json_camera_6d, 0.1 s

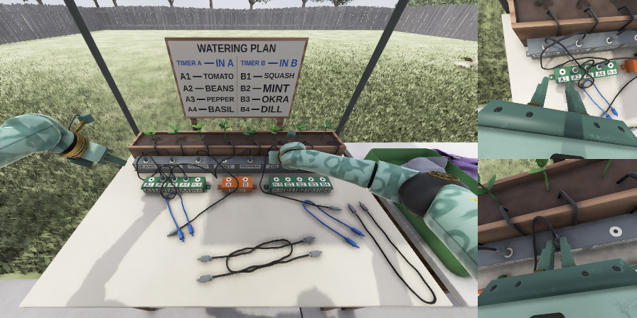R 172 -3 707, 0 3 100, 100 -1 0, 13. L -420 6 551, 16 32 93, 94 24 -24, 34. Base. Head 0 43. Camera 574, 0 -73 -68
{"right": {"position": [0.172, -0.003, 0.707], "rotation": [-0.010, -1.000, 0.027, 1.000, -0.010, -0.003], "gripper": 0.013}, "left": {"position": [-0.420, 0.006, 0.551], "rotation": [0.302, -0.917, 0.260, 0.940, 0.240, -0.244], "gripper": 0.034}, "base": [0.000, 0.000, 0.000], "head": [-0.002, 0.750]}

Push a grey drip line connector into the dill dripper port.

{"right": {"position": [0.172, 0.008, 0.717], "rotation": [-0.010, -0.999, 0.036, 1.000, -0.010, -0.003], "gripper": 0.000}, "left": {"position": [-0.420, 0.006, 0.551], "rotation": [0.302, -0.917, 0.261, 0.940, 0.240, -0.244], "gripper": 0.034}, "base": [0.000, 0.000, 0.001], "head": [-0.002, 0.750]}
